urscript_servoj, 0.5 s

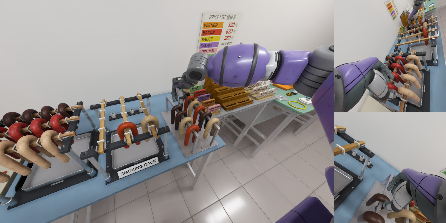R joints 132 57 -110 102 68 -58 54, 581 -253 988, -3 0 -100, 100 -1 -3, 30, tips 15 24 125, 23 70 125, 6 69 126, -10 40 66. L joints 129 75 -81 80 112 -81 -37, 507 404 1118, 0 0 -100, -71 71 0, 30, tips 15 -24 125, 24 -69 125, 6 -69 125, -10 -40 66. Torso joints 422. Base. Camera 168 -31 1313, 71 -28 -64, -37 -93 0
servoj([2.3058, 0.9984, -1.9227, 1.7846, 1.1938, -1.0051, 0.9370]) # right
rq_move(174) # right
set_thumb([0.015, 0.024, 0.125]) # right
set_index([0.023, 0.070, 0.125]) # right
set_middle([0.006, 0.069, 0.126]) # right
set_ring([-0.010, 0.040, 0.066]) # right
servoj([2.2484, 1.3046, -1.4190, 1.4014, 1.9621, -1.4161, -0.6414]) # left
rq_move(175) # left
set_thumb([0.015, -0.024, 0.125]) # left
set_index([0.024, -0.069, 0.125]) # left
set_middle([0.006, -0.069, 0.125]) # left
set_ring([-0.010, -0.040, 0.066]) # left
set_torso([0.422])
set_base([0.000, 0.000, 0.0000])

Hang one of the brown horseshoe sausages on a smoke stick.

servoj([2.2495, 0.9934, -1.9438, 1.7773, 1.1397, -0.9417, 0.9545]) # right
set_thumb([0.015, 0.024, 0.124]) # right
set_middle([0.006, 0.069, 0.125]) # right
set_ring([-0.010, 0.040, 0.065]) # right
set_base([0.000, 0.000, 0.0001])
